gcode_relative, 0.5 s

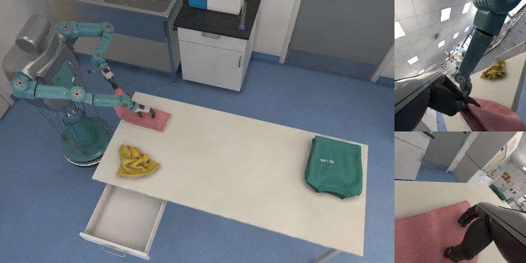R 653 18 841, 2 1 -100, 95 32 2, 61, tips 15 8 124, 21 84 125, 4 84 126. L 436 70 1007, 45 -28 -85, -72 44 -53, 0, tips 12 -40 124, 21 -45 124, 6 -52 126. Base. Camera 1405 -1055 2678, -18 49 -85, 95 30 -3

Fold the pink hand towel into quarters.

T1 G91 G1 X0.0 Y0.0 Z0.0 A0.0 B0.0 C0.0 S59.9
T1 M100 (thumb) -1.0 1.0 0.0
T1 M100 (middle) 0.0 -0.2 -1.1
M100 (base) -0.4 0.0 0.0
